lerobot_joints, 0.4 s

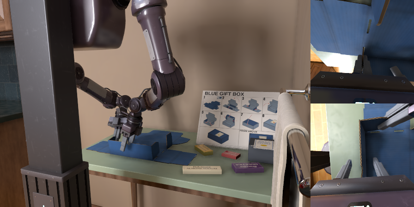R joints -1 15 -38 85 -46 -51 -8, 314 3 838, 0 34 -94, 100 0 0, 58. L joints 21 -6 -1 42 -46 -95 51, 378 104 828, -51 0 -86, 0 -100 0, 2. Torso joints 945. Base. Camera -649 -576 1226, 90 40 -17, 40 -92 -3
{"right_j1.pos": -0.5, "right_j2.pos": 15.5, "right_j3.pos": -38.1, "right_j4.pos": 84.5, "right_j5.pos": -45.6, "right_j6.pos": -50.9, "right_j7.pos": -7.8, "right_grip.pos": 53, "left_j1.pos": 20.9, "left_j2.pos": -6.4, "left_j3.pos": -1.0, "left_j4.pos": 41.7, "left_j5.pos": -46.0, "left_j6.pos": -94.6, "left_j7.pos": 51.3, "left_grip.pos": 2, "t1.pos": 945.4, "forward.pos": 0.0, "left.pos": 0.0, "turn_left.pos": 0.0}

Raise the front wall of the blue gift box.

{"right_j1.pos": -0.5, "right_j2.pos": 15.4, "right_j3.pos": -38.0, "right_j4.pos": 84.7, "right_j5.pos": -46.0, "right_j6.pos": -51.0, "right_j7.pos": -7.6, "right_grip.pos": 0, "left_j1.pos": 19.9, "left_j2.pos": -5.9, "left_j3.pos": -2.5, "left_j4.pos": 42.3, "left_j5.pos": -45.6, "left_j6.pos": -93.1, "left_j7.pos": 52.0, "left_grip.pos": 0, "t1.pos": 944.7, "forward.pos": 0.1, "left.pos": 0.0, "turn_left.pos": 0.0}
